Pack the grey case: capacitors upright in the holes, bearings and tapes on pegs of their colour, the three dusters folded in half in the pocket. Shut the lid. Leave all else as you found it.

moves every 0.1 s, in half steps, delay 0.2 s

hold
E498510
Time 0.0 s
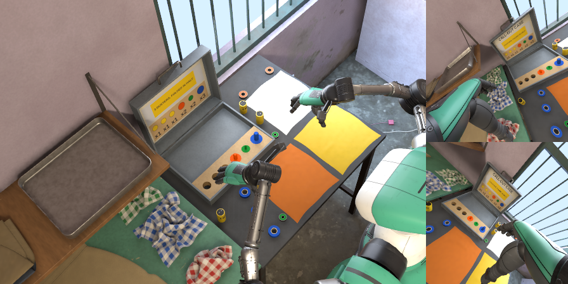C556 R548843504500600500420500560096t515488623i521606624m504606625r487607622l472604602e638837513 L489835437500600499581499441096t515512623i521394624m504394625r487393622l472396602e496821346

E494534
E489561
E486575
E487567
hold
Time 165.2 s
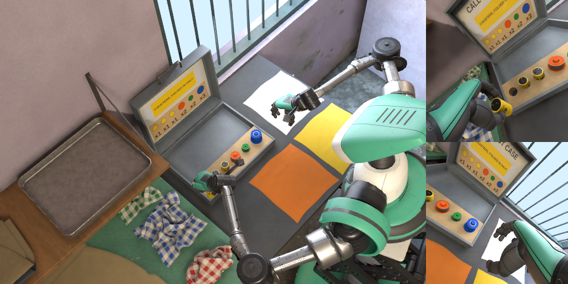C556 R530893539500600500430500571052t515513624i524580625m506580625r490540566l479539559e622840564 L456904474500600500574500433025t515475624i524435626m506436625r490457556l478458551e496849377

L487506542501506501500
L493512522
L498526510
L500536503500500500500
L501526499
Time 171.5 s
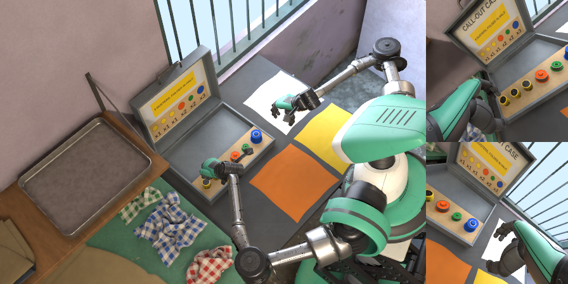C556 R531893539500600500430500571052t515513624i524580625m506580625r490540566l479539559e622840564 L466896479499600501570501429050t515486625i524421626m507421625r490460566l479461560e496847376

B500500499
B498496490
B494491473
B489485456
B486481444
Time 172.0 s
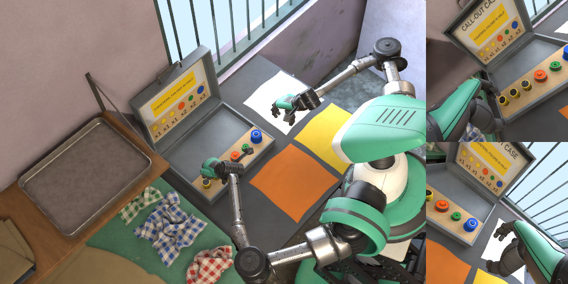C556 R533893541501600501431500573052t515513624i524580625m506580625r490540566l479539559e629840565 L467897482500600501569501427050t515486625i524421626m507421625r490460566l479461560e496847381

B484479439
B485480440
B487482448
B491487461
B495493479
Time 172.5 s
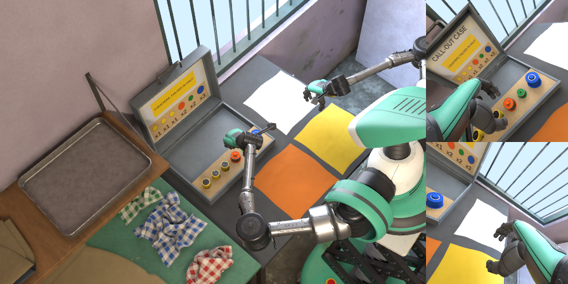C556 R569893559500600500448500585052t515513624i524580625m506580625r490540566l479539559e667840561 L493896515499600500552500415050t515486625i524421626m507421625r490460566l479461560e498847410

hold
hold
hold
hold
hold
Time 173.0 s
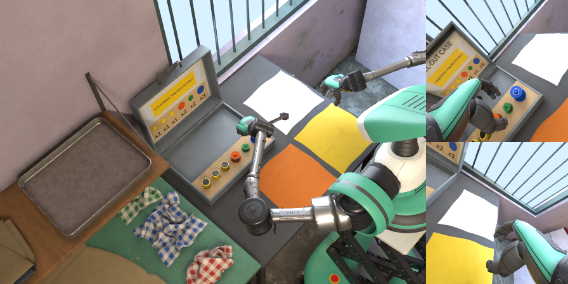C556 R578893561500600500452500588052t515513624i524580625m506580625r490540566l479539559e674840560 L499896522500600500547500412050t515486625i524421626m507421625r490460566l479461560e499847415

hold
hold
R487500525500494500500t500501500i499499500 L509500527501498498500t500499500i500502500m500501500
R476502554499488502500t500505500i499495500m500496500 L522500556501494498500t500495500i500505500m500505500
R470504571498484503500 L532502574501494498500i500506500
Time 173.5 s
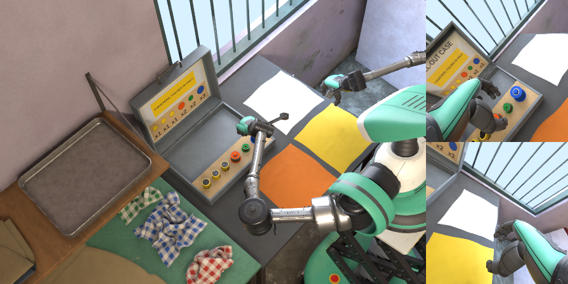C556 R578893562500600500452500588052t515513624i524580625m506580625r490540566l479539559e673840560 L499896522500600500548501412050t515486625i524421626m507421625r490460566l479461560e500847417

R470508576498480503500t500505500i500496500m500496500 L532504578501492498500t500495500i500506500m500505500
R467510576498478503500t500504500i500496500m500496500 L531508580501492498500t500496500m500504500
R465514577498478503500t500504500i500496500 L531510580503492499500m500502500e528502585
R463518576500478504500m500496500 L529512579503490499500t501492499i499504499m500504499r500500498l500500498
R464522574500476504500i500500501m500499500 L527514578504490498500t500499500i500501500m500501500r499500500l501500500
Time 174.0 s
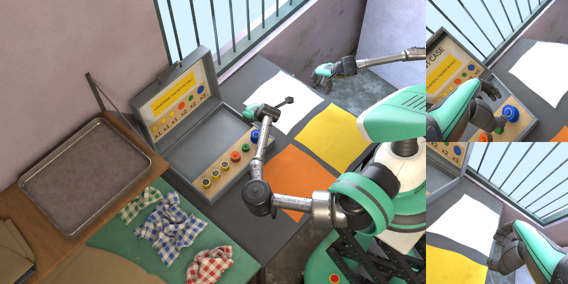C556 R570895581499600498438501578040t515519624i523573625m506575625r490540566l479539559e670840561 L507898542502600501553500415037t515480625i524429626m507427625r490460566l479461560e505849439

R467524569500476504500t501507499i500498500m500497500r500500498l500500499 L526518572502490497500i500499500r500500501
R467528564500478504500t500501500i501500500m500501501r499500500l500500501 L523522566501490498500r500500501l500500501
R468534556501484503500t500505499i500497499m500498500r500500499l500500499 L518530558503494499500t500501500
R471544548t499498500i500501500m500500501r500500501l500500501 L512542552
R473554540m500499500 L509556546502498501500
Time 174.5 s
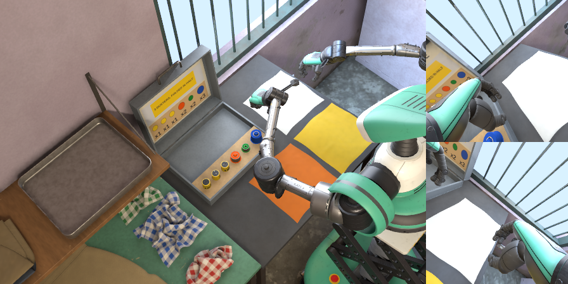C556 R560901600497600496423501563032t515524624i524571625m506572625r490540565l478539559e660844563 L515903562505600502561499420034t515478625i524429626m507429625r490460566l479461560e516852457

R476562535t500497501e455518501 L509564539
R481564528 L506566532
R485554521 L501558524
R491534511 L502536513
hold
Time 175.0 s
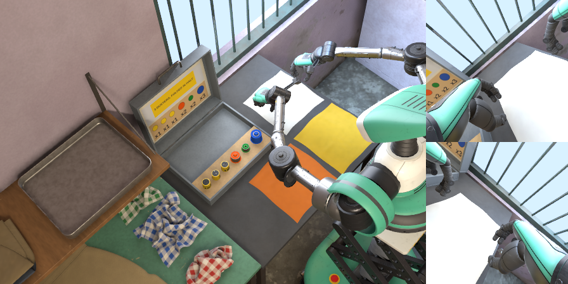C556 R554917609497600495422501562034t515522624i524572625m506571625r490540566l478539560e649849563 L517919573505600502561499421034t515478624i524428626m507429625r490460566l478461560e530857468

hold
R501498498
hold
hold
hold
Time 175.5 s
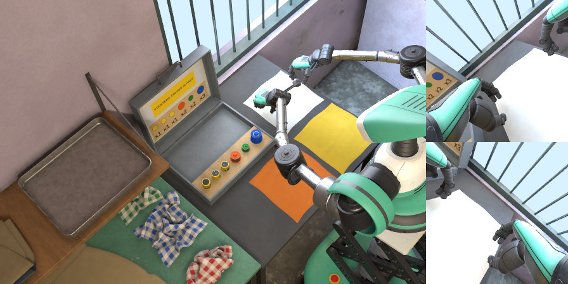C556 R553919610497600496422500562034t515522624i524572625m506571625r490540566l478539560e648850563 L517922574504600503561500421034t515478624i524429626m507429625r490460566l478461560e531858468

R502500501
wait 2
R500498500
hold
R501502498 L498504499
R502508497 L499510497
R503514495 L501516498
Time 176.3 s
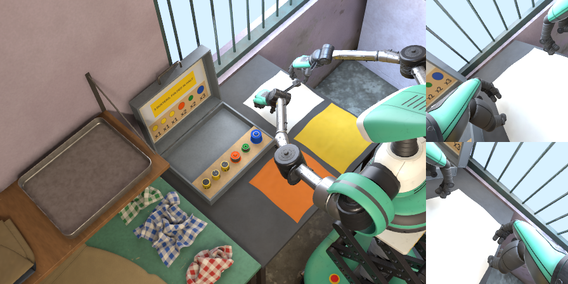C556 R553920610497600496422500562034t515522624i524572625m506571625r490540566l478539560e648850563 L517922574504600503561500421034t515478624i524428626m507429625r490460566l478461560e531858468

R503518495 L500518500
R502522497 L500520500
R501522498 L501520498
R501520498 L501520498
R500516500 L500518500
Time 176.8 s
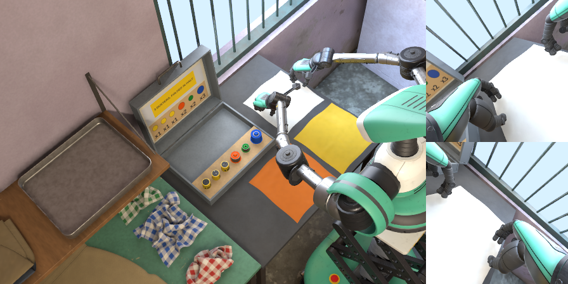C556 R554925609497600496422500562034t515522624i524572625m506571625r490540566l478539560e648852562 L517927573504600503561500421034t515478624i524428626m507429625r490460566l478461560e533860469

R500512500 L500512500
hold
hold
hold
hold
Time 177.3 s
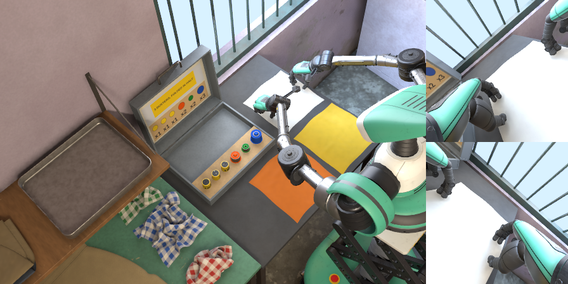C556 R554927609497600496422500562034t515522624i524572625m506571625r490540566l478539560e647853562 L517930573504600503561500421034t515478624i524429626m507429625r490460566l478461560e534861469

hold
hold
L502498501
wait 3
R500500500 L500500500
R500502500 L500502500
R500504500 L500506500
R501506498 L498506499
R499506497 L499506497
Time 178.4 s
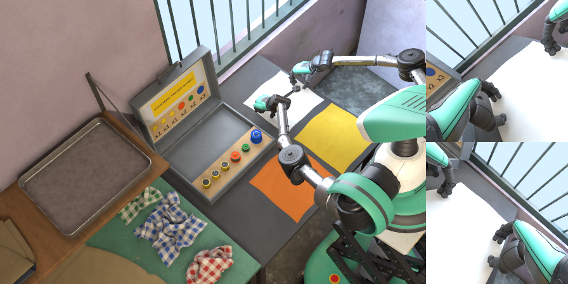C556 R554928610497600496422500562034t515522624i524572625m506571625r490540566l478539560e647853562 L517930574504600503561500421034t515478624i524429626m507429625r490460566l478461560e535861470

R500496500 L501500498
hold
hold
L500500500
hold
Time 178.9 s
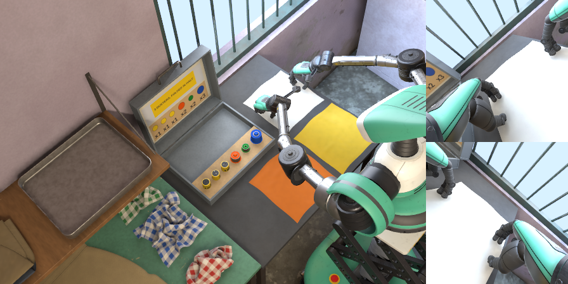C556 R554928609497600496422500562034t515522624i524572625m506571625r490540566l478539560e647853562 L517930574504600503561500421034t515478624i524429626m507429625r490460566l478461560e535861470

Lm499499501
R500500500
R500502500
R501504498 L500502500
R501504498 Lm500499500
R500504500
R500504500 L499504497
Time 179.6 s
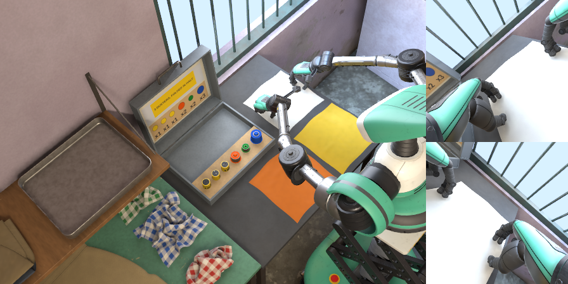C556 R554929609497600496422500562034t515522624i524572625m506571625r490540566l478539560e647854562 L517930574504600503561500421034t515478624i524429626m506429625r490460566l478461560e535861470

R498504499
R498504499 Lm501499501
R500506500
L500504500
Rm501501501
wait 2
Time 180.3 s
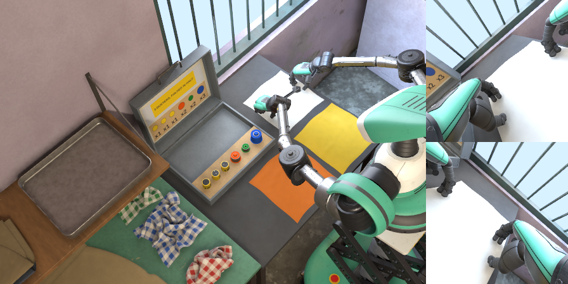C556 R554929609497600496422500562034t515522624i524572625m506571625r490540566l478539560e647854562 L517930574504600503561500421034t515478624i524429626m507429625r490460566l478461560e535861470

L500504500500502500500
R498504499m500502501 L500504500502502501500t499501500
hold
L500504500502500501500
hold
Lt499500500m500498500
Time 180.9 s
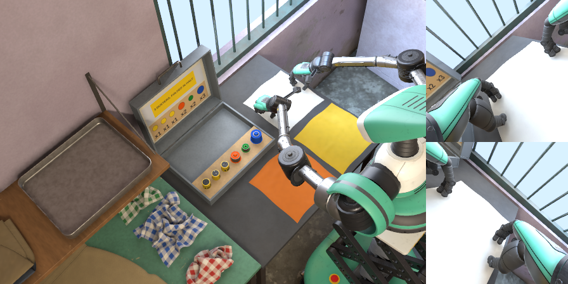C556 R554929610497600496422500562035t515522625i524572625m506571625r490540566l478539560e647854562 L517930574503600505561502421035t515478624i524429626m507429626r490460566l478461560e534862469

hold
Rm500503501
Lm499500500
Rt500506500i500496501m500496501 Lt500495500i500505500m500505500
Ri500496500m500496500
Ri500495500m500495500 Li500506500m500506500
R501506498t500505500i500493500m500494500 Lt500494500i500506500m500506500
Rt500505500i500495500 Lt500499500i500506500m500506500
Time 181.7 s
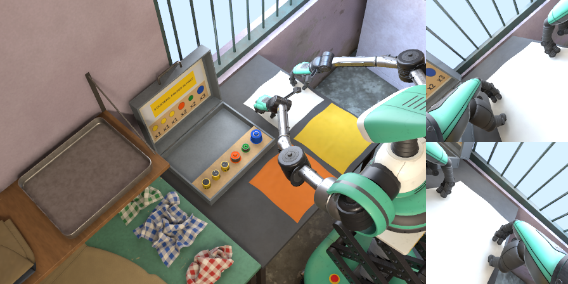C556 R554929610497600496422500562027t515526625i524568626m506569626r490540566l478539560e647854562 L517930574503600505561502421030t515477625i524433626m507431626r490460566l478461560e534862469

Rt500505500i500494500m500499500 L498504499i500506500m500506500
Rt500505500i500494500 Li500506499m500506499
Rt500505500i500494500m500500499 Li500506499m500507499
Rt500505500i500494500 Li500505500
Rt500506500i500494500 Li500504501m500505500
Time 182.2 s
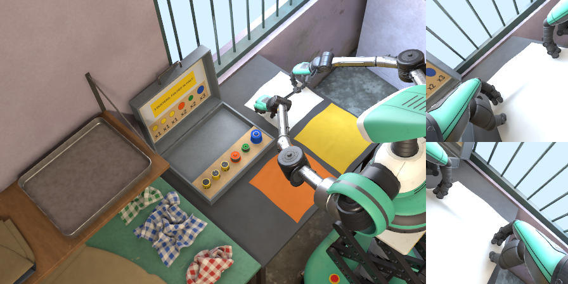C556 R554929609496600496422499562016t515532625i524559626m506567626r490540566l478539560e647854562 L517930574503600505561502421022t515477625i524442625m507439626r490460566l478461560e534862469

Rt500507499i500494499 Li500504500m500505500
Rt500507499i500493499 Li500506500m500505500
Rt500503499i500494499 Li500506499m500506500
R499504502 Li500505499m500505500
Rt501514495i498496498m500495498r500500499l501500499 L499506502t500496499
